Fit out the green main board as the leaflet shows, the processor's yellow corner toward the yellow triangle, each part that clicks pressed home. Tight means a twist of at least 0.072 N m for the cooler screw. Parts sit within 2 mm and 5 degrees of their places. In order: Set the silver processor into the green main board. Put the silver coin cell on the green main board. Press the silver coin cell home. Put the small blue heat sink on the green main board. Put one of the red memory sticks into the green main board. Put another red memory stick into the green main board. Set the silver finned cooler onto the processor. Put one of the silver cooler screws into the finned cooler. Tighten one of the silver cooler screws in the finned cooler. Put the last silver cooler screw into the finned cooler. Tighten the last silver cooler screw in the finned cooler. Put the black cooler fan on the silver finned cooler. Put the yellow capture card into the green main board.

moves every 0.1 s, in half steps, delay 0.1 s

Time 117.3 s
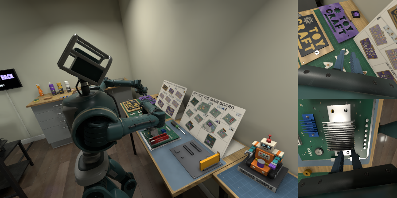C521 R484656483500600500414500449021e501594410 L478620581521575563595500468018e392568547

R500454500
R508442494501492498500
R517456482500478500500
R532474467500468500500
R546480455500464500500
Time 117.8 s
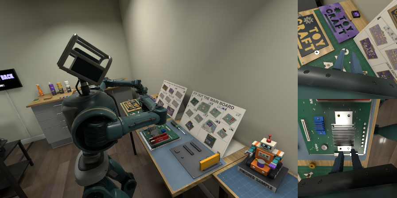C521 R486646481500600501421500439021e506588406 L478620581522575563595500468018e392568547

R557484443499462502500
R569486432498462499500
R574490427498464499500
R577492426499468502500
R579494424500470500500
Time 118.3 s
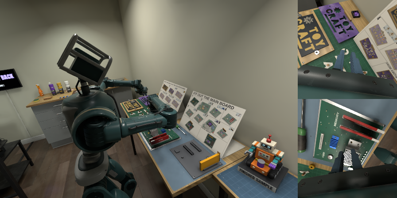C521 R502642465500600500443500418021e514585391 L478620581522575563595500468018e391568547

R579496424498470499500
R577498424498470499500
R577498424500470500500
R577500424500472500500
R579502424498472499500
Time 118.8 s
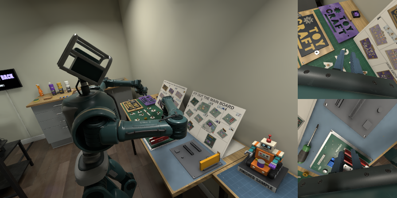C521 R523641444500600501469501405021e519583369 L478620581522575563595500468018e391568547

R579502424498470499500
R577504424498470499500
R577506424500470500500
R578508426500468500500
R576510428500464500500
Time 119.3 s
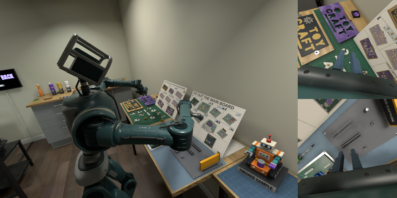C521 R547642421500600500499500400021e518582350 L478620581522575563595500468018e391568547

R571512430498462499500
R565516437498464499500
R554518448500464500500
R540524461500472500500
R523530477501486498500
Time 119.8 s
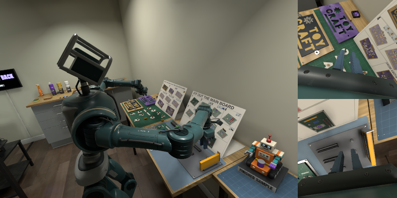C521 R563645405499600500530500405021e517583346 L478620581521575563595500468018e391568547

R511526491
hold
R499502502
hold
hold
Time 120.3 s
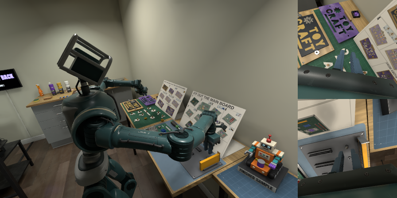C521 R566650402500600500536500407021e517585346 L478620581521575563595500468018e392568547

R500500500
R500502500
R500514500
R499528502
R501532502
R500530500
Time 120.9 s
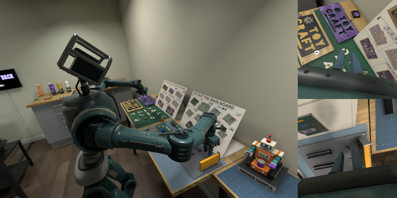C521 R566655402500600500536500407021e517587347 L478620581521575563595500468018e392568547

R500526500
R500522500
R500514500
R500504500502500501500
hold
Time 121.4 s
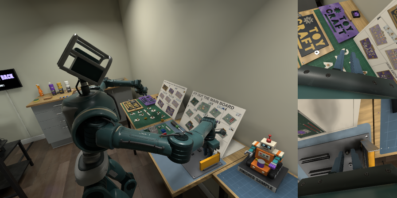C521 R566660402500600500535500406021e517589347 L478620581521575563595500468018e392568547

hold
R500500500500500500479
hold
hold
hold
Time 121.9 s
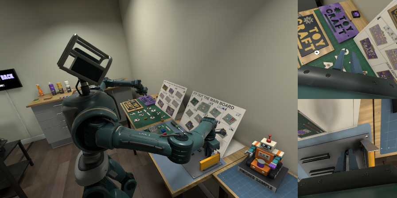C521 R566660402500600501535501406009e517589347 L478620581521575563595500468018e392568547

R499496502
R497480503500494500500
R494464507500486500500
R486464513500476500500
R478474519500468500500
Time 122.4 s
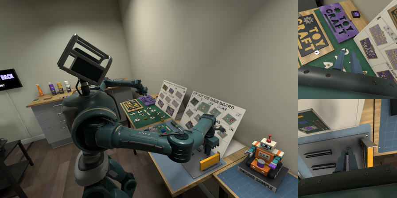C521 R565654403500600501542501409008e517587347 L478620581521575563595500468018e392568547

R468480526500464500500
R460482533500462500500
R454480539500462500500
R450480546499462502500
R444482551499462502500
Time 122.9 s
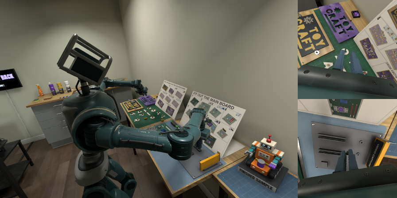C521 R553648413500600500573500432008e518584348 L478620581521575563595500468018e392568547

R439482554500462500500
R435482557500464500500
R432484558500464500500
R432486560500462500500e506488539
R431486562499462502500
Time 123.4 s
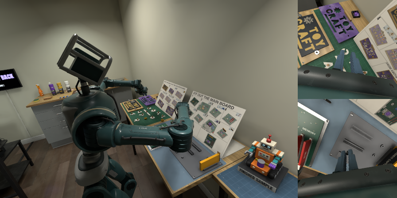C521 R537644427500600500591500459008e519583354 L478620581521575563595500468018e392568547

R431488564499462502500
R431490562500462500500
R432492558500464500500
R435492557502464501500
R439496556502462501500
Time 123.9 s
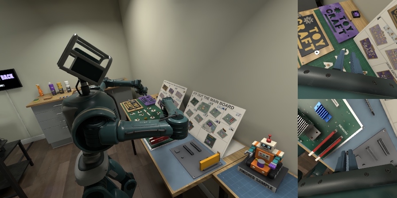C521 R519641444500600500600500493008e519582368 L478620581521575563595500468018e392568547

R442498552500462500500
R447500548500464500500
R453502543500464500500
R459506536500462500500
R465512530502464501500
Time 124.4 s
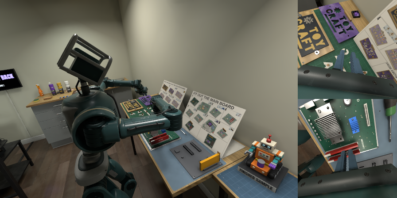C521 R504641458500600500596500529008e517582383 L478620581521575563595500468018e392568547

R475528522502476501500
R483542516500486500500
R492542508
R495532503502494501500
R500518500502470501500
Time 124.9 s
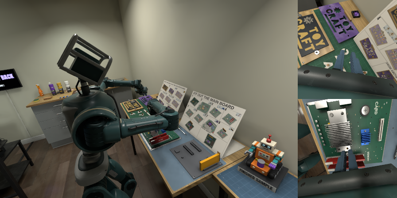C521 R499650462500600500590500544008e514586390 L478620581521575563595500468018e392568547

R501506498500442500500
R500500500498430499500
R500500500500434500500
R500500500500458500500
hold
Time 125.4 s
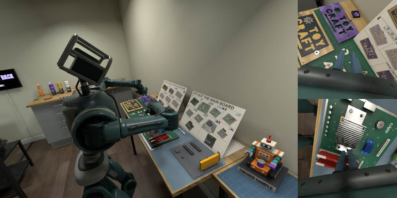C521 R499651462500600500554500584008e515586390 L478620581521575563595500468018e392568547

hold
hold
R502508501500500500500
R502514501
R502516501
R500512500
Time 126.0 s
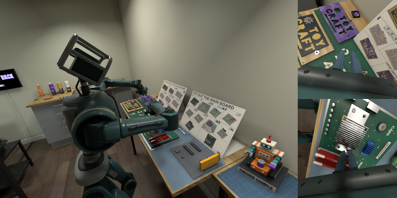C521 R499653462500600500553500585008e514586390 L478620581521575563595500468018e392568547

R498510499
R500510500
hold
hold
R500500500
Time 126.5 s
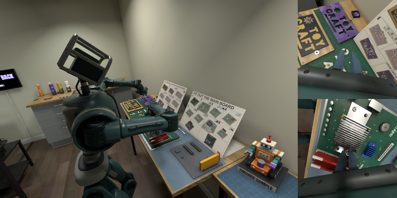C521 R499656462500600500554500584008e514588390 L478620581521575563595500468018e392568547

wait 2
R500504500
R500508500500506500500
R502508501501544498500
R502506501500586500500
R502506501500606500500
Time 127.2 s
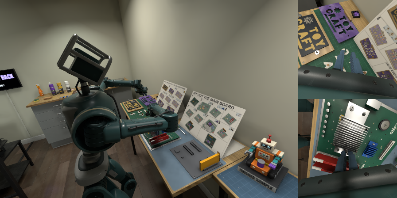C521 R499656462500600500564500576008e514589390 L478619581522575563595500468018e392568547

R502506501500610500500
R502506501500610500500
R500504500500610500500
R500504500502610501500
R500504500502608501500
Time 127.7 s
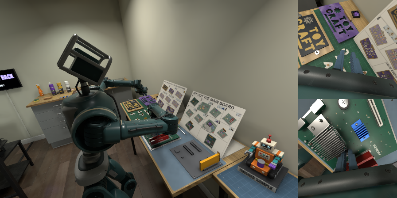C521 R499656462500600500599500487008e513592390 L478620581521575563595500468018e392568547

R500504500500608500500
R499504502500610500500
R499504502500610500500
R499504502500610500500
R499504502502608501500
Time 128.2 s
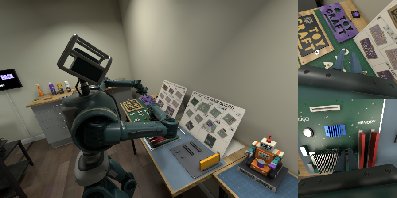C521 R499656462500600500541500409008e512596389 L478620581521575563595500468018e392568547

R499504502502608501500
R499504502501610502500
R499502504501610502500
R501502504502610501500
R501502504502602501500
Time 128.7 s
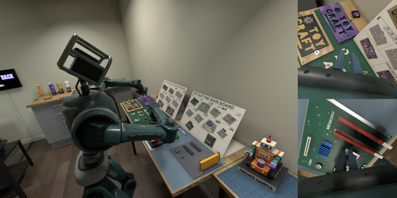C521 R499657462500600500443500418008e511601388 L478620581521575563595500468018e392568547

R501502504502564501500
hold
hold
hold
R501502504500502500510
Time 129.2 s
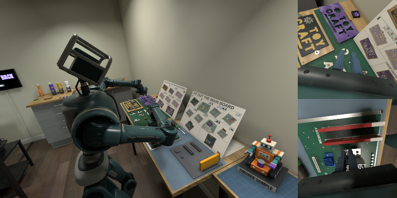C521 R499657462500600500412500453008e510604388 L478619581522575563595500468018e392568547

R501502504500502500506
hold
hold
R501496498
R501486498
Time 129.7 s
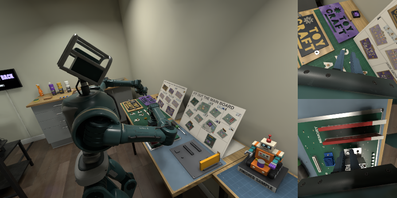C521 R499657462500600500411500454014e510604388 L478620581521575563595500468018e392568547

R501484498500476500500
R498492499500434500500
R500498500500406500500
R500500500500398500500
R500500500501398498500
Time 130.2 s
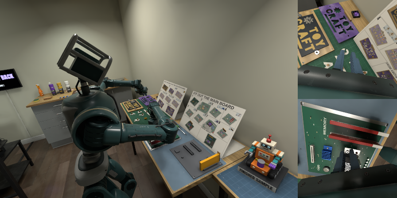C521 R499654462500600500438500422014e511601388 L478620581521575563595500468018e392568547

R500500500500398500500
R500500500500396500500
R501500498500396500500
R501500498500396500500
R500500500500398500500
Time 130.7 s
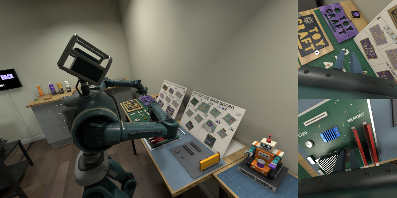C521 R499654462500600500530500404014e513596388 L478620581521575563595500468018e392568547

R499500502500398500500
R500500500500396500500
R499500498500396500500
R500500500501398498500
R500500500501398498500
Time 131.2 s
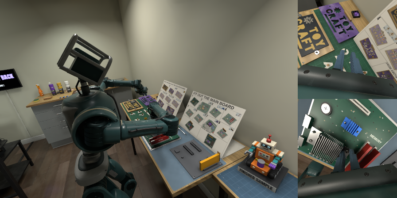C521 R499654462500600500596500471014e514592389 L478620581521575563595500468018e392568547

R500500500500396500500
R500500500500396500500
R500500500498396499500
R500500500498396499500
R500500500500398500500
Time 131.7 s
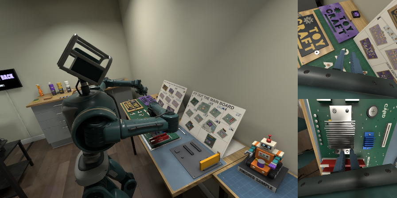C521 R499654462501600500571500570014e514588390 L478620581521575563595500468018e392568547

R500500500500398500500
R500500500500398500500
R500500500500396500500
R501500498500396500500
R502500499498398499500
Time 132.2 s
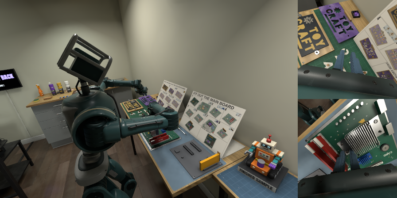C521 R499654462500600501482499598014e515585390 L478620581521575563595500468018e392568547

R500500500498398499500
R499500502500396500500
R500502500500396500500
R500500500500396500500
R500500500500396500500
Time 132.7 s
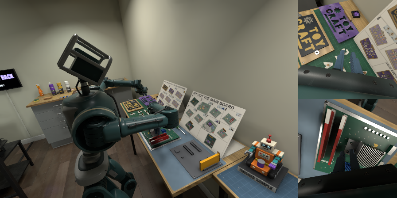C521 R499654462500600501413500549014e515584390 L478620581521575563595500468018e392568547

R500504500500420500500
R500512500500462500500
R500514500
R500508500
hold
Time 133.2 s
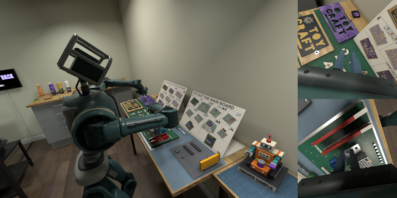C521 R499656462500600501400500495014e514584391 L478620581521575563595500468018e392568547

hold
R498500499500500500486
hold
R500500500
hold
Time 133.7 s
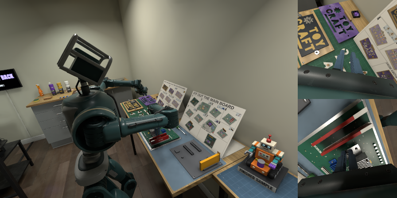C521 R499657462500600501400500495008e514584391 L478620581521575563595500468018e392568547

R500500500500524500500
R500500500500564500500
R500500500500592500500
R502500501500602500500
R502500501500604500500
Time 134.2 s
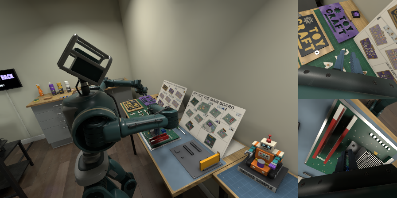C521 R499657462500600500415500553008e514585391 L478620581521575563595500468018e391568547

R502500501500604500500
R502500501500604500500
R502500501500604500500
R502500499500604500500
R502500499500604500500
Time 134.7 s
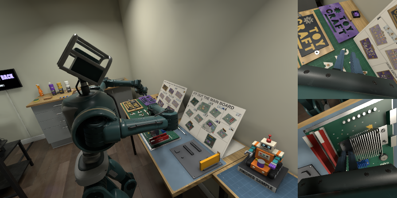C521 R499657462500600500487500599008e514587391 L478620581521575563595500468018e392568547

R502500499500602500500
R502500499500602500500
R502500499500604500500
R502498499500604500500
R502498499500604500500
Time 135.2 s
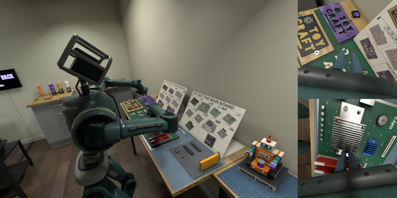C521 R499657462500600500575500567008e514590390 L478620581521575563595500468018e392568547

R502498499500604500500
R502498499500604500500
R501498498500604500500
R501498498500602500500
R501498498500602500500
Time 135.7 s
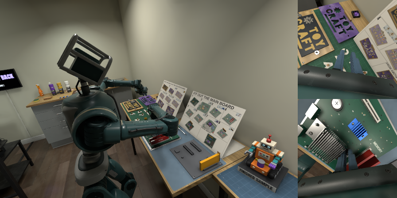C521 R499657462500600501597500475008e513593389 L478620581521575563595500468018e392568547

R501498498500604500500
R501498498500604500500
R500498500499602502500
R500498500499602502500
R500496500500604500500
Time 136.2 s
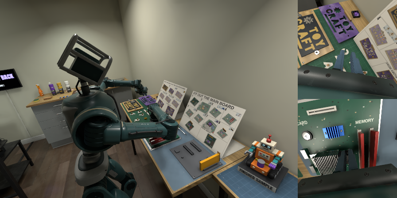C521 R499657462500600500534500406008e512597389 L478620581521575563595500468018e392568547

R500496500500604500500
R499496502502604501500
R499496502502604501500
R499496502502602501500
R499496502502602501500
